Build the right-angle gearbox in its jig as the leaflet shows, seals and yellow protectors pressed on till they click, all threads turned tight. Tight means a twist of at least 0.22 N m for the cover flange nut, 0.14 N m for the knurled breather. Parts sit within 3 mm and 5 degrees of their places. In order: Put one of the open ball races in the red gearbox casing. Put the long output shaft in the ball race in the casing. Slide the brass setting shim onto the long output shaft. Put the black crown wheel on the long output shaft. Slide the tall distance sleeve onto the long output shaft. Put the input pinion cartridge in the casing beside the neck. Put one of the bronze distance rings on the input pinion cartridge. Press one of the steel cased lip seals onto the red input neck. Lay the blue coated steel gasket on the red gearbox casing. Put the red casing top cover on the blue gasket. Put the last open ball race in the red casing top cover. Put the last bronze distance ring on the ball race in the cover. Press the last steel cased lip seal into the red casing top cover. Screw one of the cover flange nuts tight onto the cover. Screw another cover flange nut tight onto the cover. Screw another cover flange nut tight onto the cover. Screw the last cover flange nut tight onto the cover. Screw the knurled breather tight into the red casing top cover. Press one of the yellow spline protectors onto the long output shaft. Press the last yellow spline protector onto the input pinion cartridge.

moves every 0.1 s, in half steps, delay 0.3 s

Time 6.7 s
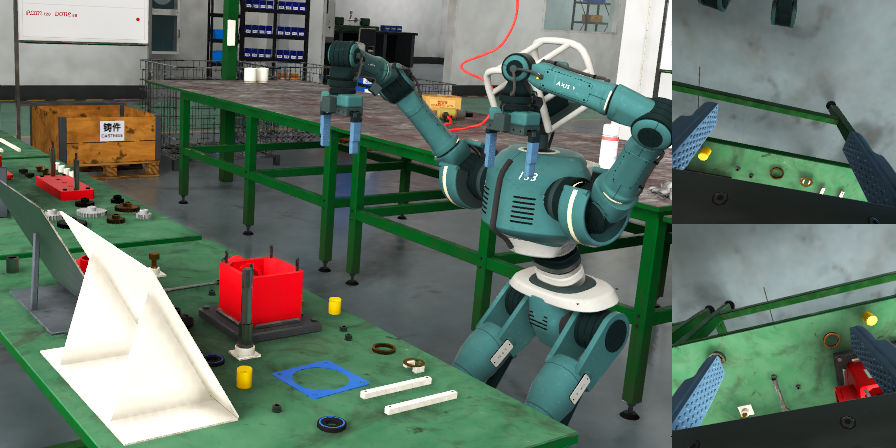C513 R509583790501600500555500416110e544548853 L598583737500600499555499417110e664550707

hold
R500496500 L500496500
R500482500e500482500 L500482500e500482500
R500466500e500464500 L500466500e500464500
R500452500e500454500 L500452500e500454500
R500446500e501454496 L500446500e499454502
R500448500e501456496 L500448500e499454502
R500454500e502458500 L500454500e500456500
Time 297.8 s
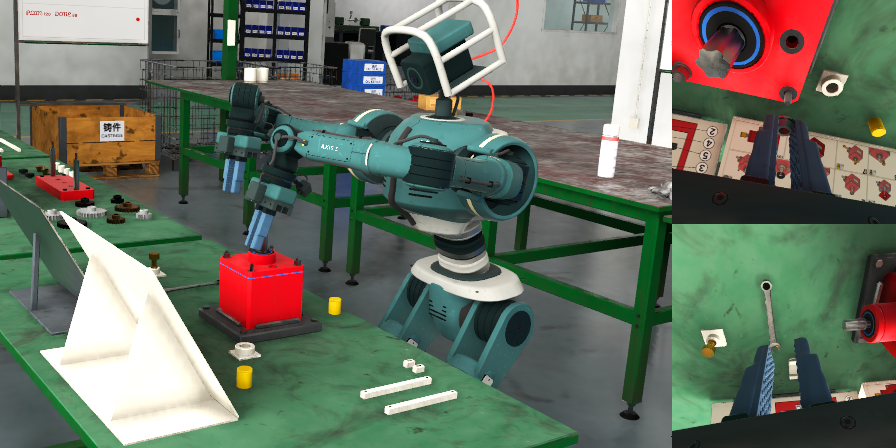C513 R451609769485597481573498432020e460578851 L466620689471594481555500416012e547570661

hold
hold
hold
hold
hold
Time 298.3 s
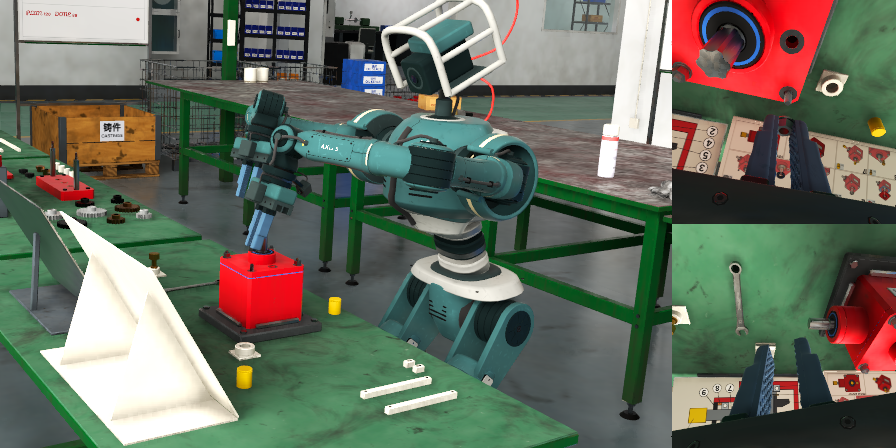C513 R456610764479594473579500439020e460579851 L466620689471594481555500416012e547570661

R500500502
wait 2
R498500500
hold
L500502500
L500512498
L500524498
L500532498
L500534500
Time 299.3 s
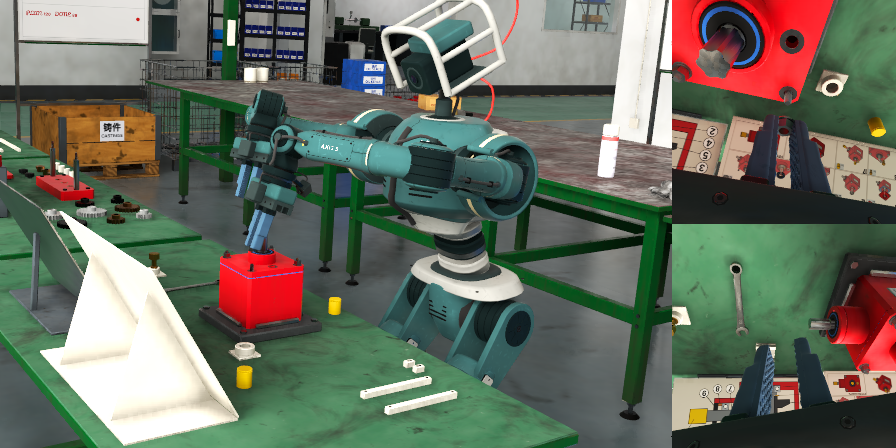C513 R456610764479594473579500439020e460579851 L466620689471594481555500416012e547570661

L500530500
L502524500
L500512500502500501500
L500504500
hold
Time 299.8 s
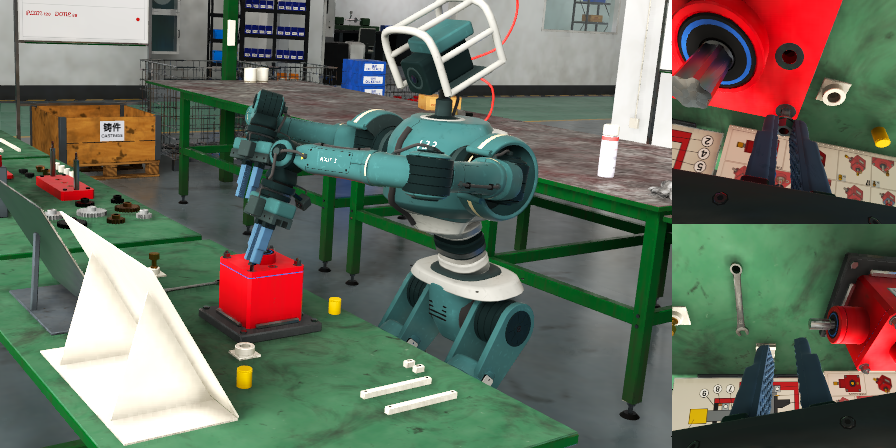C513 R456610764479594473579500439020e460579851 L466628689471594481555500416012e546574660

hold
L500502500500500500510
L500502500500500500508
L500500500
hold
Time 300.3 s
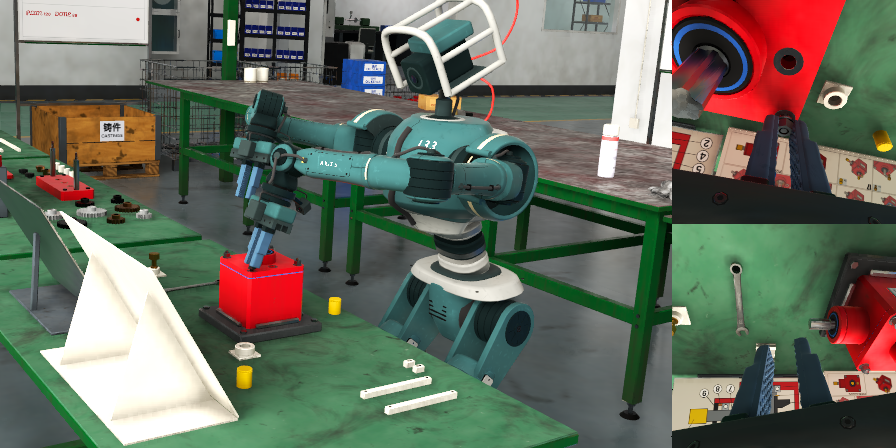C513 R456610764479594473579500439020e460579851 L466629689471594481555500416016e547575660

L500498500512484489500
L500500500532458468500
L499500502538438462500
L499498502530430470500e468506530
L500498502517428484500
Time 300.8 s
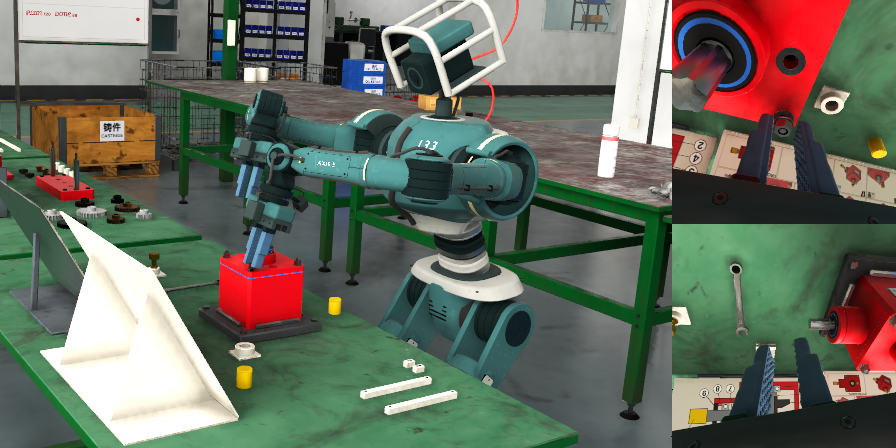C513 R456610764479594473579500439020e460579851 L466629689477596485562502421020e546575660

L500500500507428494500
L500502500501430498500
L500500500500430500500e499490502
L500498500500444500500
L500498500500472502500
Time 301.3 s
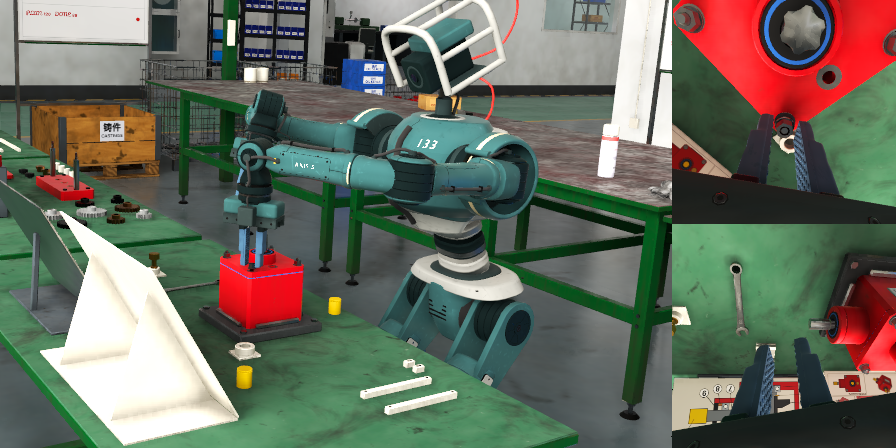C513 R456610764479594473579500439020e460579851 L466630689500600500598500481020e538577667

hold
L500500500500500500500
hold
L500500500
L500500498500500500480
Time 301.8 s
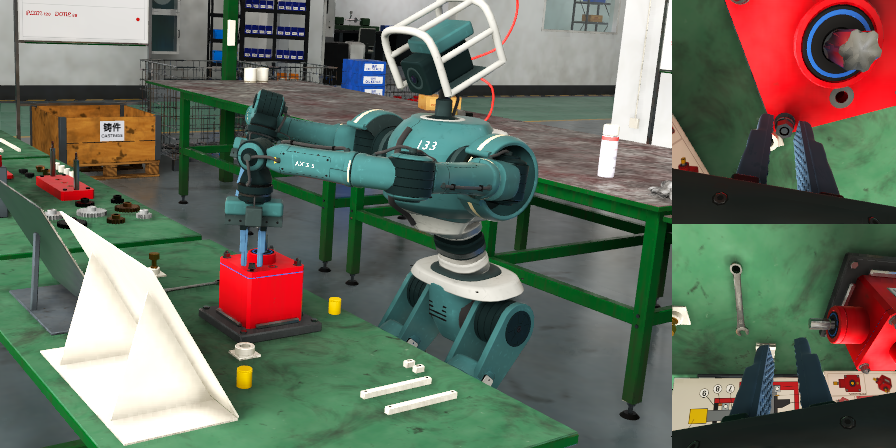C513 R456610764479594473579500439020e460579851 L466629689499600500600501506020e539576667

hold
hold
hold
hold
hold
L500500500498526500500
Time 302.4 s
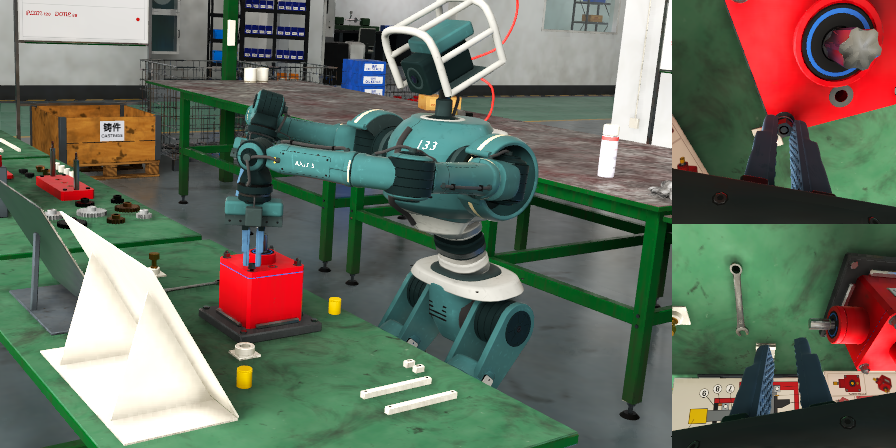C513 R456610764479594473579500439020e460579851 L467629689500600500600500506012e539576667

L500502500498574500500
L498502500500610500500
L498502500500622500500e500504500
L498502500500622500500
L498502500500622500500
L498502500499622502500e503500497
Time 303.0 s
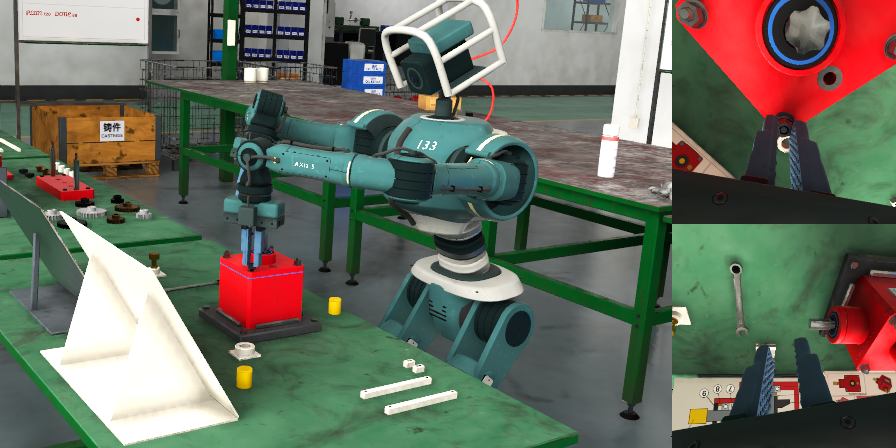C513 R456610764479594473579500439020e460579851 L467629689500600500588500452012e538577667

L498502500499622502500
L498502500500624500500
L498500500500624500500e500504500
L498500500498622500500
L499500502498624500500
